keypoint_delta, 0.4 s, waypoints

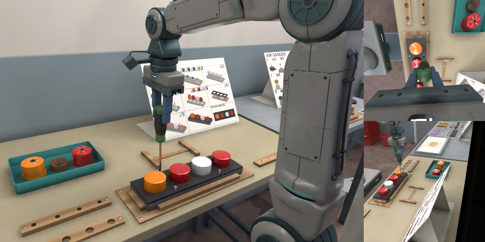R -36 274 664, 0 100 1, -63 -1 78, 31. Base. Camera 1351, 2 40 92, 100 -6 0

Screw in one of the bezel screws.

R500503499510499536491500462 B500500500
